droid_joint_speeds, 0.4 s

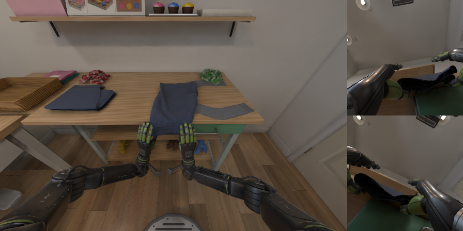R joints 35 17 -82 68 64 93 -39, 499 -33 813, 90 23 36, -35 -8 93, 73, tips 15 40 123, 24 125 114, 4 132 119, -15 127 112, -33 114 95. L joints 44 28 -97 70 -111 -98 158, 496 90 813, 82 -45 36, 32 -17 -93, 79, tips 15 -35 125, 24 -125 114, 4 -132 118, -15 -128 113, -33 -115 95. Torso joints 287. Base. Head 0 41. Camera 106 1 1263, 75 0 -66, 0 -100 0

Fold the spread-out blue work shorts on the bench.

[-0.03, 0.10, 0.00, 0.22, 0.02, -0.09, -0.12, 0.24, 0.000, 0.000, 0.000, 0.000, 0.000, 0.000, 0.000, 0.000, 0.000, 0.000, 0.000, 0.000, 0.000, 0.000, 0.000, 0.00, 0.10, -0.02, 0.23, 0.00, 0.09, -0.13, 0.19, 0.000, 0.000, 0.000, 0.000, 0.000, 0.000, 0.000, 0.000, 0.000, 0.000, 0.000, 0.000, 0.000, 0.000, 0.000, 0.000, 0.000, 0.000, 0.000, 0.00, 0.00]
